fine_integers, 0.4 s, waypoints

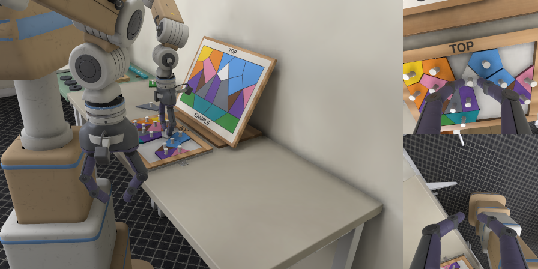R 237 -343 155, 0 0 -100, -100 0 0, 23, tips 0 -20 146, 0 20 146. L 314 166 32, 0 0 -100, 38 -93 0, 22, tips 0 20 146, 0 -19 147. Base. Camera 343 -848 528, 7 89 -45, 100 -7 2
23657,-34264,15524,-22223,22125,11,2325,0,-2015,14637,0,1971,14632,31390,16598,3237,30823,6029,-22,2218,0,1959,14590,0,-1919,14656,0,0,0

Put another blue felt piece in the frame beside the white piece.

23653,-34249,15531,-22229,22130,-3,2324,0,-2034,14643,0,1981,14627,31408,16612,4020,30823,6029,-23,2326,0,2026,14633,0,-1959,14675,-2,-1,-3
